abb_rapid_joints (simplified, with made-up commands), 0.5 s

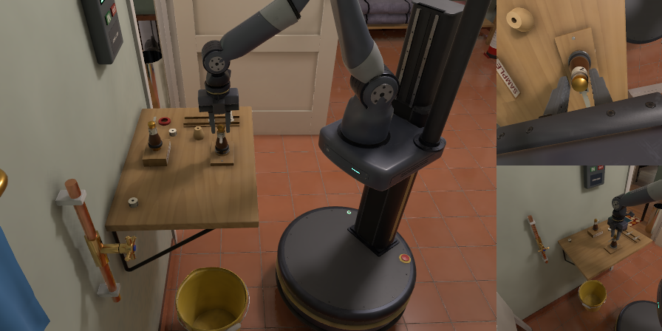R joints 27 34 87 0 59 -86, 462 -203 100, -1 0 -100, -86 51 1, 32. Torso joints 532. Base. Camera 950 648 783, -43 -63 -65, -82 57 -1
MoveAbsJ [26.5,34.2,87.1,-0.5,59.0,-85.8], v10, fine, tool0;
g_MoveTo 31.7;
Set_torso [531.5];
Set_base [0.0,0.0,0.0];

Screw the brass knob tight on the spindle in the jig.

MoveAbsJ [26.7,34.1,87.3,-0.2,58.7,-86.1], v10, fine, tool0;
g_MoveTo 11.5;
Set_base [0.1,0.1,0.0];
